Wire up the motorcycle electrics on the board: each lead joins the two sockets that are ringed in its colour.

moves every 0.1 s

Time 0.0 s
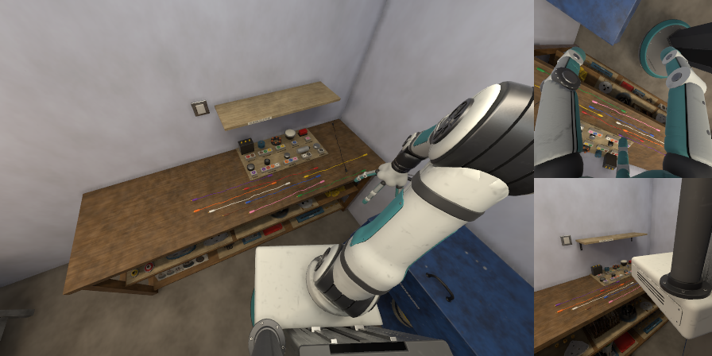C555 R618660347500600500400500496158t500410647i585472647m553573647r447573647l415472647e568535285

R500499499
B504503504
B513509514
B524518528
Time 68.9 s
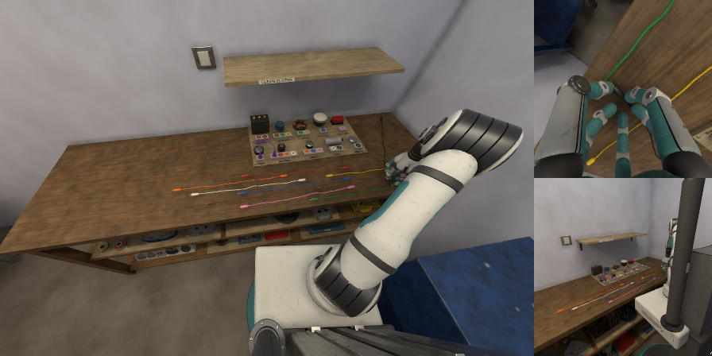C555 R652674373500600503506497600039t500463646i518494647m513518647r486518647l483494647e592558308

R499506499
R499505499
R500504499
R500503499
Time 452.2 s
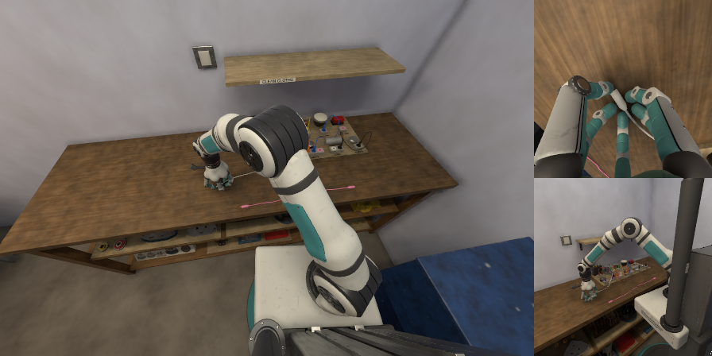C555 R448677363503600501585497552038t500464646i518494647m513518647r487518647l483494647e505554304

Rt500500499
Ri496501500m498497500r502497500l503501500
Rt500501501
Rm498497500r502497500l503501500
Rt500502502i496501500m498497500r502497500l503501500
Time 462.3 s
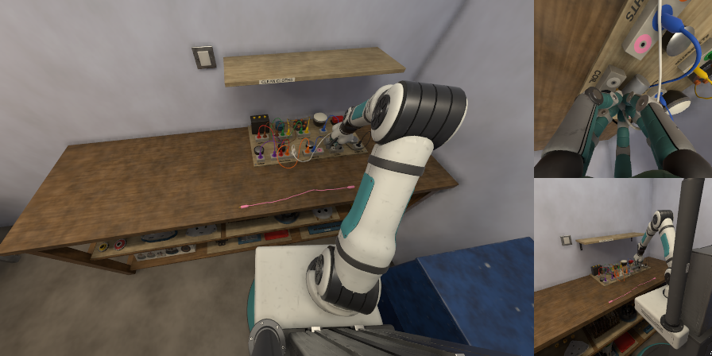C555 R590659420509588546517453586006t500484645i511497649m505507647r495507647l489496648e561546310

hold
hold
R500502498499500500500t500514492i472509480m486480483r514480483l527509481
R500505497t500515491i470510478m485479481r515479481l529509479
R501506498499500499500r516478481
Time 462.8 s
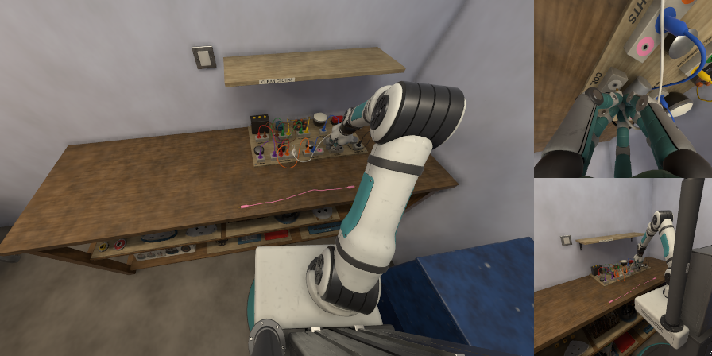C555 R590661419510589545517454587005t500485645i511497648m505507647r495507647l489497648e562546311

R501505499
R500504499
R500503499
R500503499
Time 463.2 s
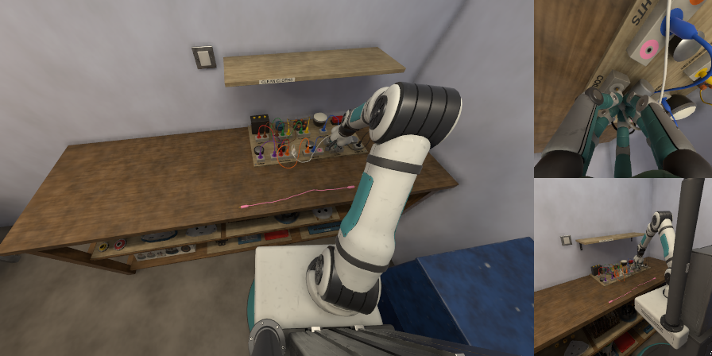C555 R590663419510589545517454587005t500485645i511497648m505507647r495507647l489497648e562547312

R500503499
R500504499
R500504499
R500504499
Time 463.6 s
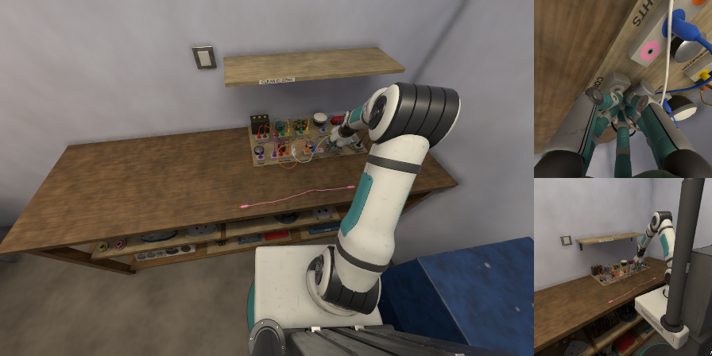C555 R590664420510589545517454587005t500485645i511498648m505507647r495507647l489497648e562547312

hold
hold
R501504499t500522485i462511466m480471470r521471469l538511467
R501506499t500524483i459512462m478469466r522469465l540512463
R501508499i459512461m478469465r522469464l540512462
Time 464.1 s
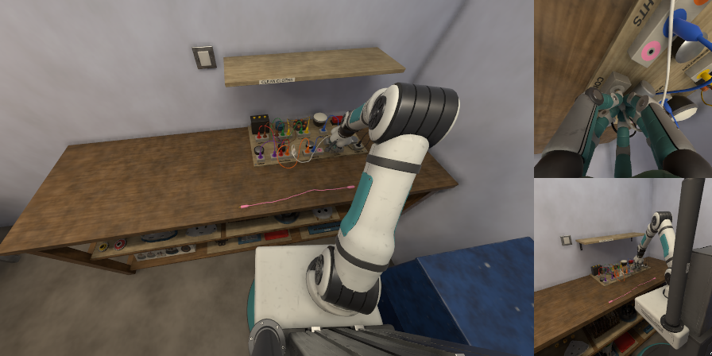C555 R590664420510589545517454587005t500486644i510498648m505507647r495507647l490498648e562548313

R500509500
R501510500l540511462
R501509501
R501510501
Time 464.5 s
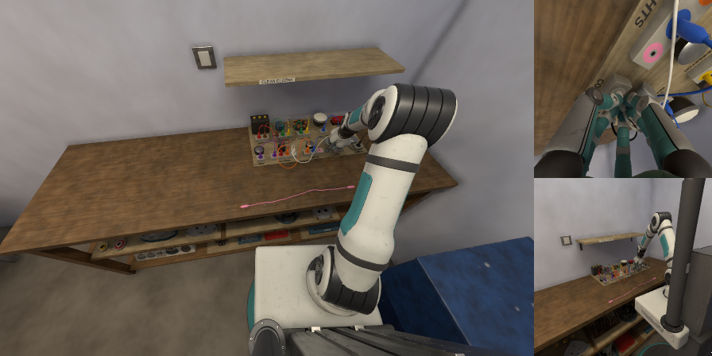C555 R590666420510589545517454587005t500486644i510498648m505507646r495507647l490498648e562548314

R501511501
hold
R501511501
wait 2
R500508500
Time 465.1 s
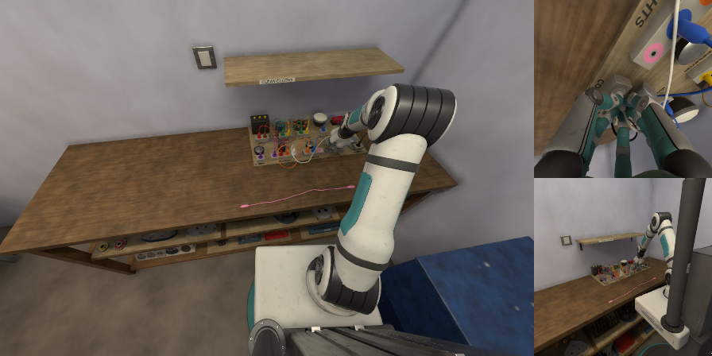C555 R590666421510589545516454587005t500487644i510499648m504508647r495507647l490498647e563548315

R500504500
R500502499
R500500499
R500499499
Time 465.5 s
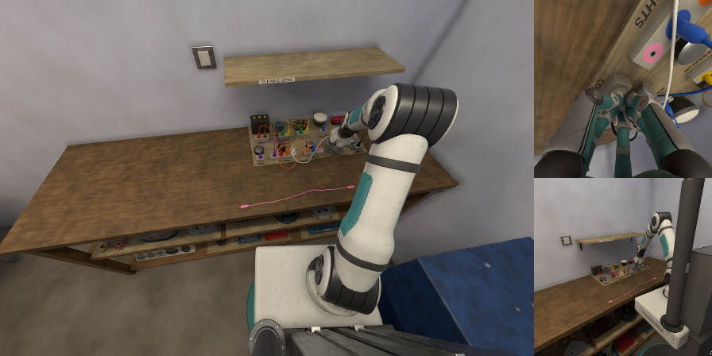C555 R590665420510589545517454587004t500486644i510498648m504507646r495507647l490498648e562548313

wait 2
R500501499t500521486i462511466m480471469r521471469l537510467
R500502499t500511494i478506483m489484485r511484485l521506484
Rt500499501i500498496m502502497r498502497l500499496
Rt500495503i508496499m507508500r493508500l492496499
Rt500494502i509495499m508509500r493509500l491495499
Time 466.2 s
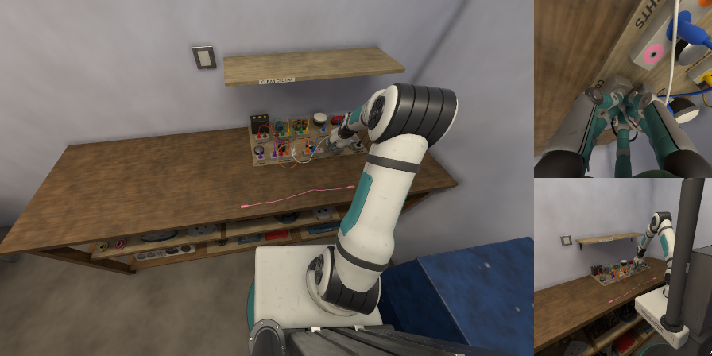C555 R590666419510589545517454587008t500485644i512498647m505509645r494509646l488498646e562548313

R500499498t500494502i509495500m508508501r493508501l491495500
R500494494t500497501i504498500m504505501r497504501l496498501
R499489490t500500501r499501501l499500501
R497486486t500501500i499501501l501501501
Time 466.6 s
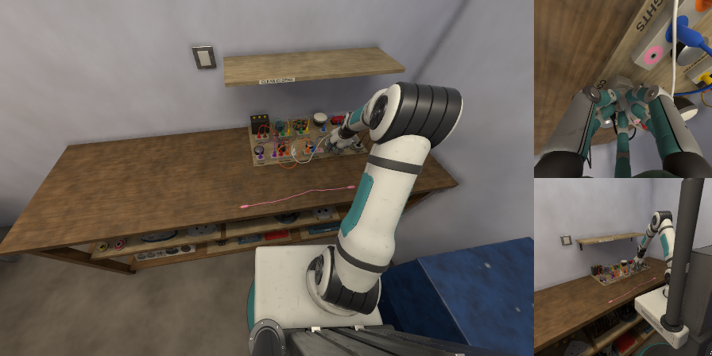C555 R590664417510589545517454587026t500479647i520493646m513517646r488517647l480493647e562546311

R497483484m499500501r501499500
R497476484500499500500m499499501
R497470484499498499500i499500500
R497471484498492496500m499499500
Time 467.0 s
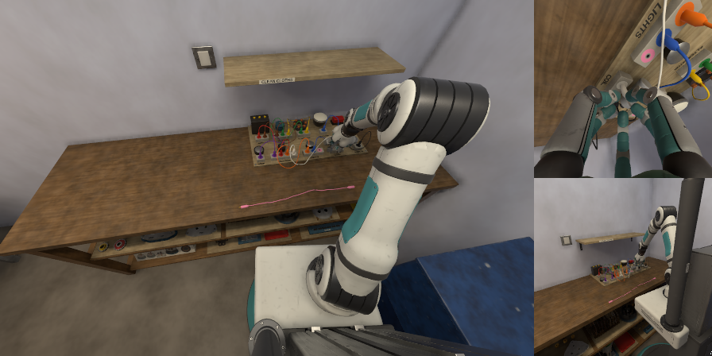C555 R588656412510589545516454587024t500480647i519494647m513517647r488516647l481494647e559540302

R497476483498486494500
R499482481497484493500
R501488480496484492500
R503493480495483492500
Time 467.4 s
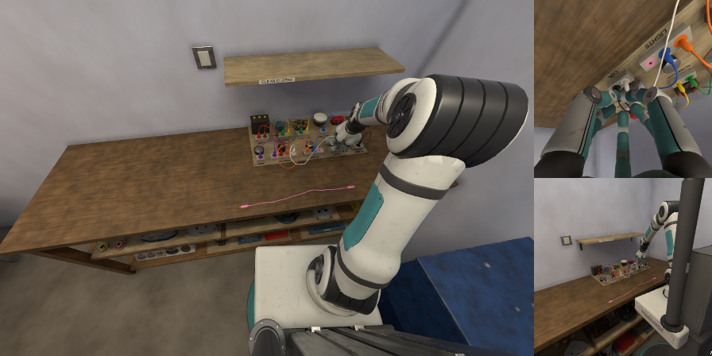C555 R588646403510590543491457590024t500480647i519494647m512516647r488516647l481494647e557536293

R504496481494483493500
R504497482494484493500
R505499482494484493500
R505500483494483494500
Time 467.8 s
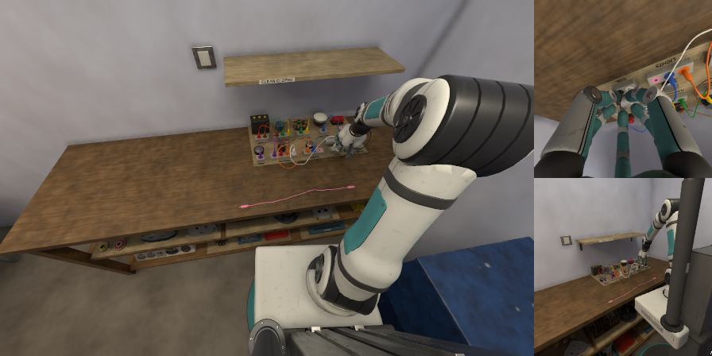C555 R589645395509592538464467587024t500480647i519494647m512516647r488516647l481494647e557534289

R505500483494483494500
R504501483494483494500
R504501484494483495500
R505501484494483495500
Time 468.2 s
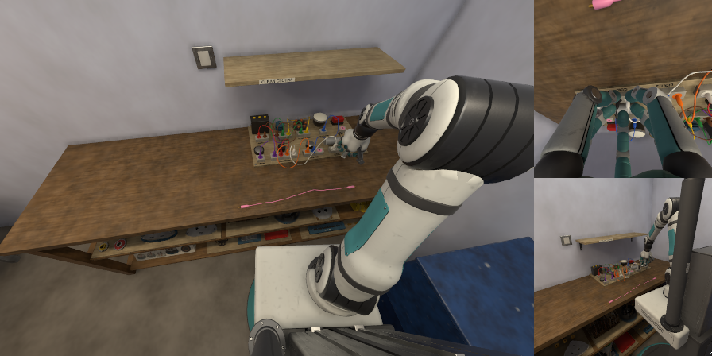C555 R591646389508594532440479577024t500480647i519494647m512516647r488516647l481494647e557533287

R505501484495483495500
R505501484495483496500
R505501484494483496500
R505501484494483496500
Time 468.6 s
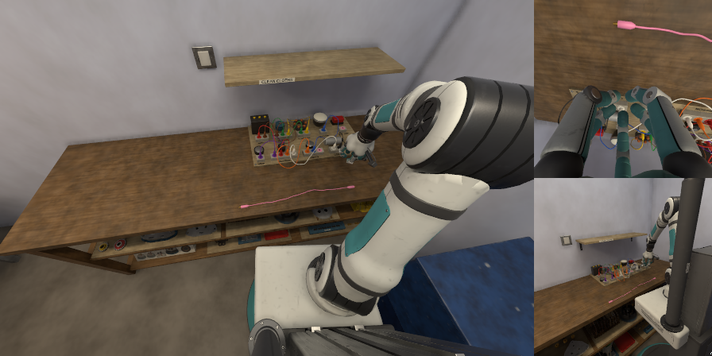C555 R593647382507596526421489560024t500480647i519494647m512516647r488516647l481494647e557533285

R505500484495483496500
R505500483495483497500
R505501482494482497500
R505502482494482498500
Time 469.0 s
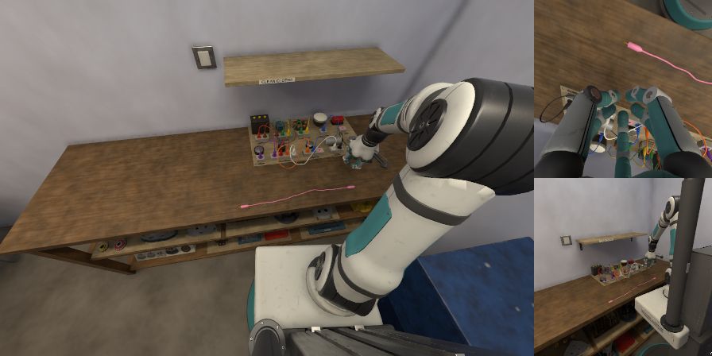C555 R595647376506598521409496541024t500480647i519494647m512516647r488516647l481494647e557532283

R506502482494483498500
R506504481494483499500
R506506482494482499500
R506510483493482500500
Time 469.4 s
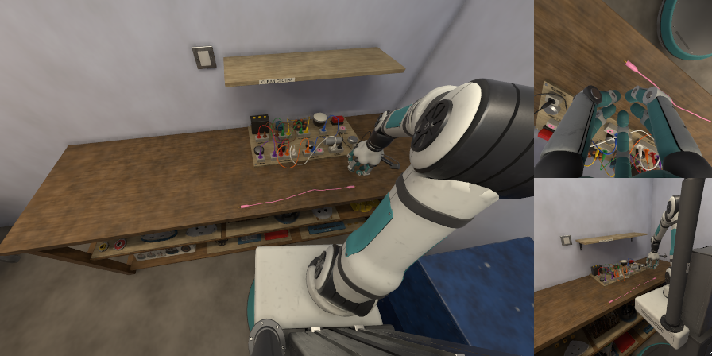C555 R597649368503599514401501516024t500480647i519494647m512516647r488516647l481494647e558532282

R506514484493483501500
R504519489492484502500
R503522494493484503500
R501523497495489502500
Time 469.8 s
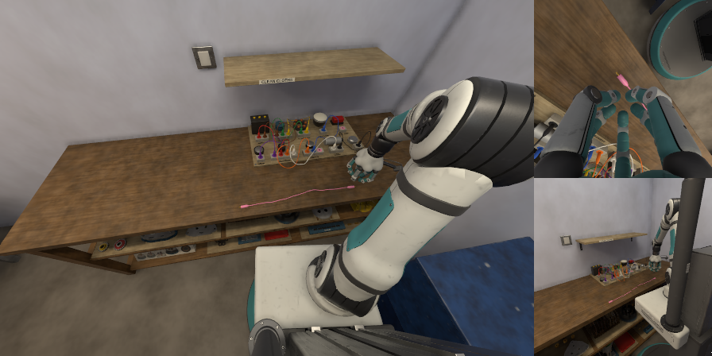C555 R599656362499600503400500490024t500480647i519494647m512516647r488516647l481494647e562534288

R500520498497495501500
R500511499
hold
R500499499
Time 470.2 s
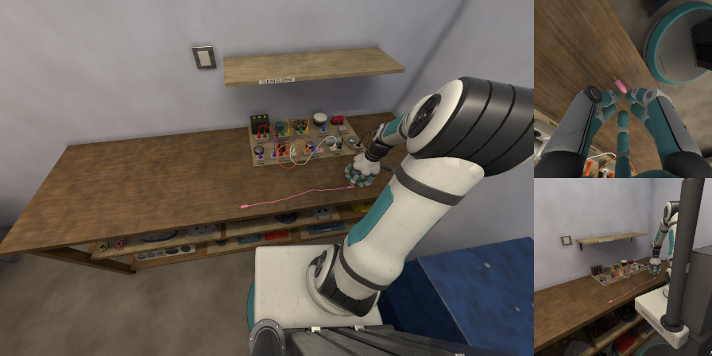C555 R599663362497600499402497483024t500480647i519494647m512516647r488516647l481494647e564536292

hold
Rt500489500i503499500m501502500r498502500l498499500
Rt500488499
Rt500487500
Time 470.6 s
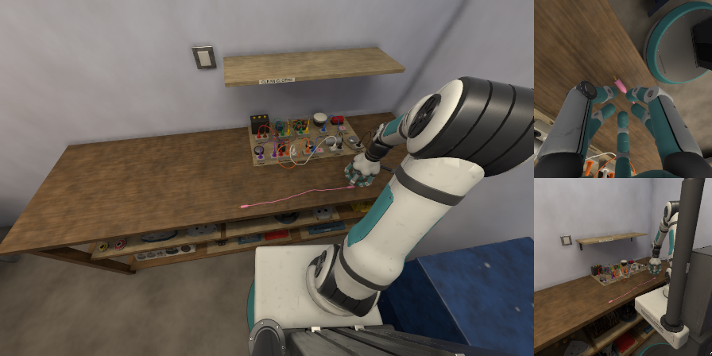C555 R599663362498600499402497483032t500471646i521493647m513518647r487517647l480494647e564536292

Rt500491500
hold
Rt500497500
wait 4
Ri496501500l504501500
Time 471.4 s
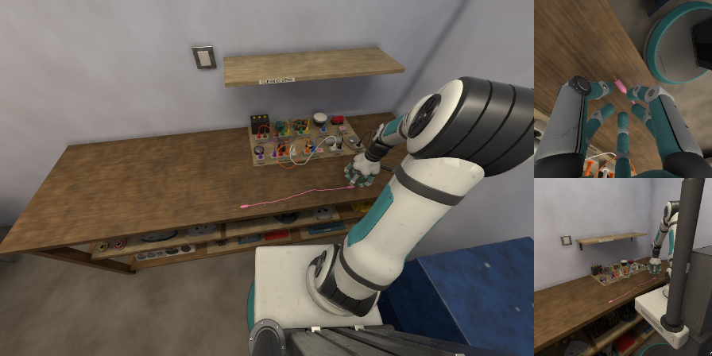C555 R599663362498600499402497483038t500463647i522493647m513518647r487518647l479493647e564536292

hold
Rl503501500
hold
hold
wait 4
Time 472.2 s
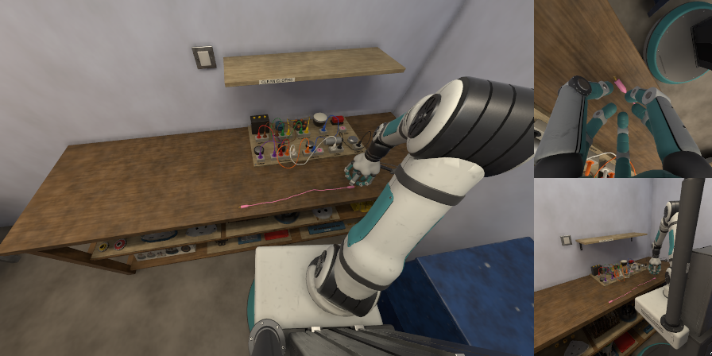C555 R599663362498600499402497483038t500463647i518494647m513518647r487518647l482494647e564536292

R499506499
R498512500500501500500
R498516500
R498517499501501500500
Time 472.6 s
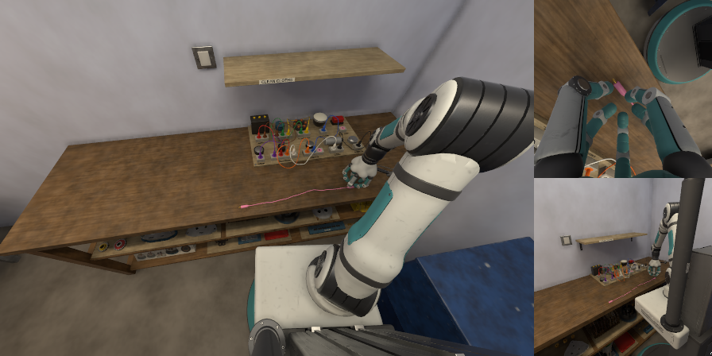C555 R599669362497600499401497484038t500463647i518494647m513518647r487518647l482494647e565538294

R498516499
R499513499
R500511499
R500509499
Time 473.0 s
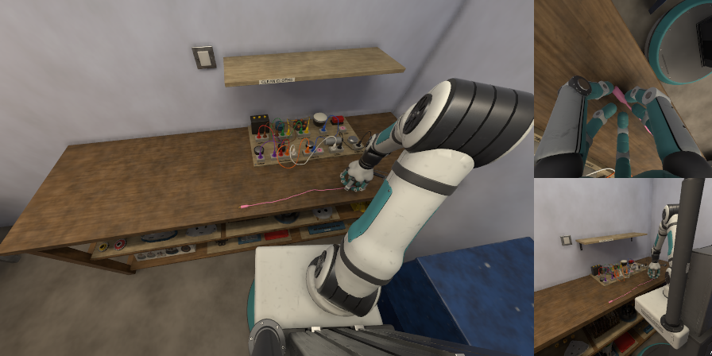C555 R598675362497600500401497484038t500463647i518494647m513518647r487518647l482494647e567539297

R500506499
R500505499
R500503499
R500503499
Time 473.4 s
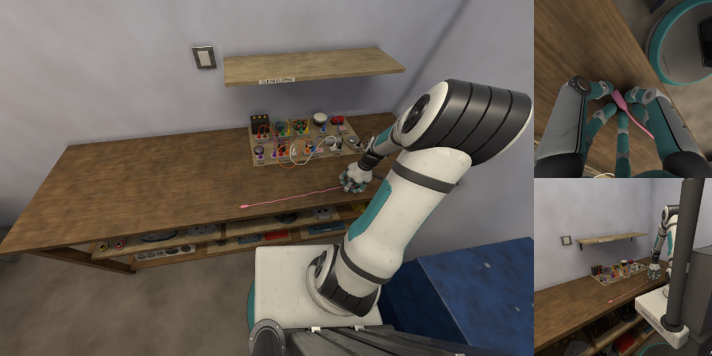C555 R598677362498600500401498484038t500463647i518494647m513518647r487518647l482494647e568540299

hold
Rt500501499
hold
Rt500501499
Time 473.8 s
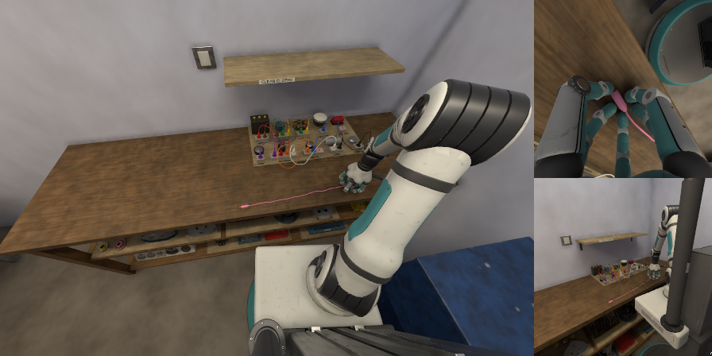C555 R598677362498600500401498484038t500464646i518494647m513518647r487518647l482494647e568540299

Rt500501500
Ri497501500m498497500r502497500l504501500
Rt500500501
Ri497501500m498497500r502497500
Ri497501500m498497500r502497500l503501500
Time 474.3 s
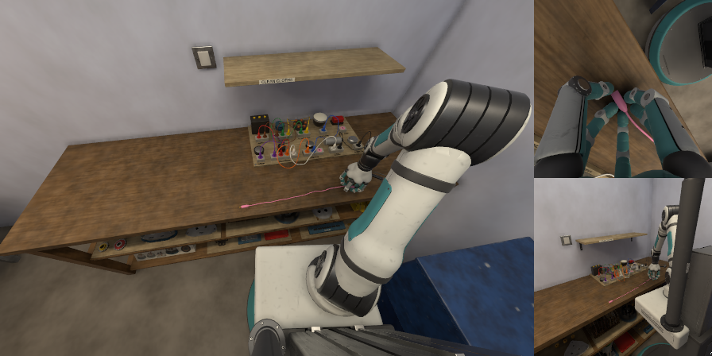C555 R598677362498600500401498484033t500464646i515495647m511516647r488515647l486495647e568541299

Rt500499501i497501500m498497500r502497500l503501500
Ri497501500m498496500r502497500l503501500
Ri497501500r502497500l503501500
Rt500499500i497501500l503501500
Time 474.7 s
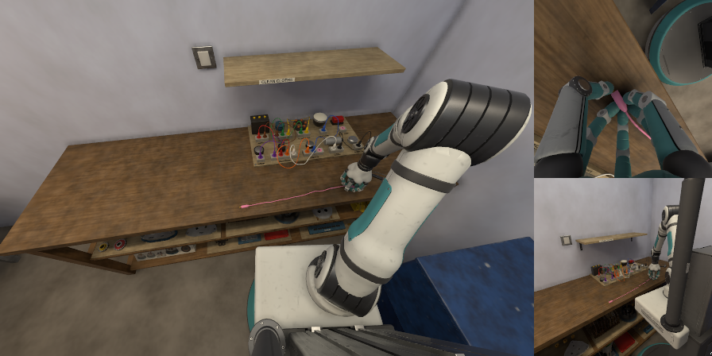C555 R598677362498600500401498484028t500464647i513496648m509512647r491512647l488496648e568540299

Rt500499499i497502500l503501500
Rt500500498
Rt500500498i497501499m499500499l504502499
Rt500501498i496501499l505502498
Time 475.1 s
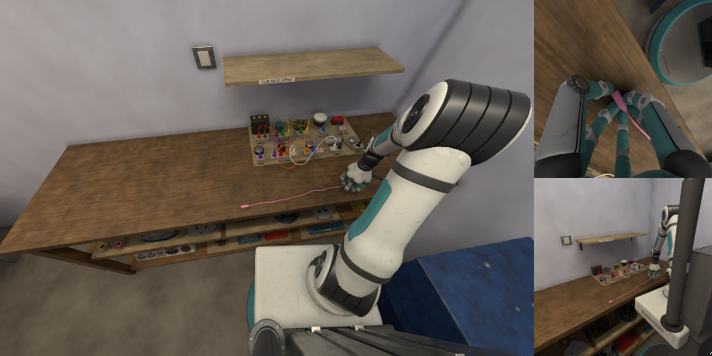C555 R598677362498600500401498484028t500464645i513496649m509512647r491512647l488496649e568540299

Rt500500501l507502497
Ri495501499l508502496
R500497500t500499502i495501498m499499500r501499499
R500494500i496501499l508501496
